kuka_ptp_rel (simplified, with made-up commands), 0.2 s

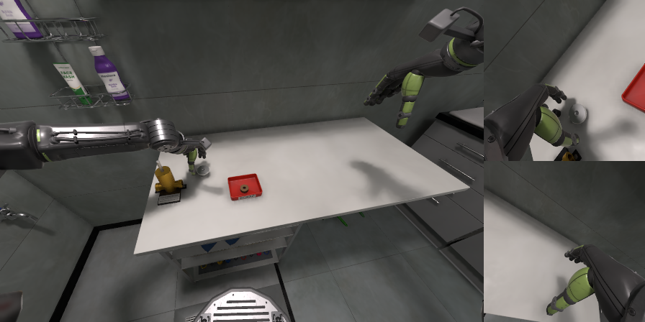R joints 100 66 -59 99 -99 98 -151, 474 -365 306, 0 0 -100, 100 0 0, 96, tips 15 -12 123, 21 106 124, 4 106 125, -13 107 122, -28 104 102. L joints 106 43 -114 106 64 -54 64, 540 154 70, 0 1 -100, -98 18 0, 76, tips 16 -1 124, 23 -92 126, 6 -92 125, -10 -40 66, -22 -40 59. Torso joints 305. Camera 104 -3 494, 72 -1 -69, -2 -100 0

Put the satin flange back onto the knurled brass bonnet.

R: PTP_REL {A1 0.02, A2 0.03, A3 0.02, A4 0.07, A5 0.02, A6 0.03, A7 0.04}
L: PTP_REL {A1 -2.14, A2 -3.21, A3 0.13, A4 -1.18, A5 -3.41, A6 -4.00, A7 9.01}
L: GRIP(76.3)
